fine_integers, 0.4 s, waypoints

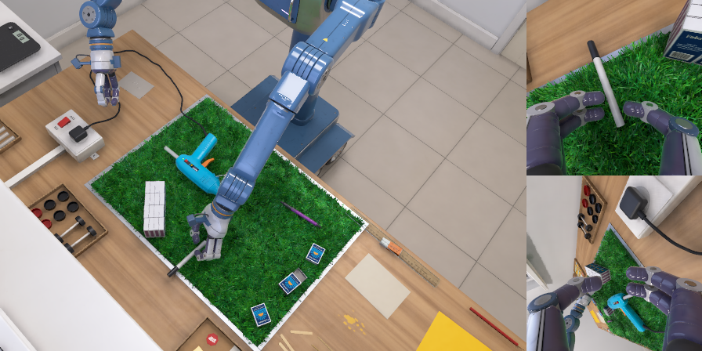R 711 -126 129, 48 57 -67, -52 -43 -74, 29, tips 0 -24 130, 12 23 131, -12 23 131. L 797 308 5, 53 -5 -85, -40 -89 -20, 23, tips 0 20 128, 12 -20 130, -12 -20 130. Camera 1082 637 1141, -44 -27 -86, -66 74 10
71116,-12628,12946,-21291,9296,-2970,2934,0,-2375,12968,1151,2272,13076,-1151,2267,13064,79697,30776,493,-28605,6998,-8313,2276,0,1995,12834,1152,-1991,13038,-1152,-1991,13038

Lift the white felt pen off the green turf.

71197,-12595,12872,-21295,9299,-2961,2930,0,-2419,12961,1152,2256,13090,-1151,2255,13090,79691,30792,253,-28601,7008,-8289,1456,0,1683,12920,1151,-1491,13038,-1151,-1491,13038
